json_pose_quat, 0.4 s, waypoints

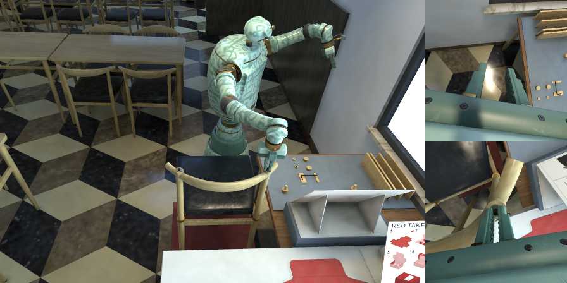R 494 -619 1080, 0 0 -100, 90 44 0, 9. L 518 245 1225, 49 13 -86, 27 -96 1, 32. Base. Camera 726 -1536 1976, -37 67 -65, 85 52 5
{"right": {"position": [0.494, -0.619, 1.080], "rotation": [0.001, 0.531, 0.848, -0.001], "gripper": 0.009}, "left": {"position": [0.518, 0.245, 1.225], "rotation": [0.032, -0.956, -0.131, -0.261], "gripper": 0.032}, "base": [0.000, 0.000, 0.000]}

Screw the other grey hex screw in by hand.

{"right": {"position": [0.493, -0.618, 1.080], "rotation": [0.005, 0.829, 0.560, -0.001], "gripper": 0.000}, "left": {"position": [0.518, 0.246, 1.225], "rotation": [0.033, -0.956, -0.130, -0.260]}}
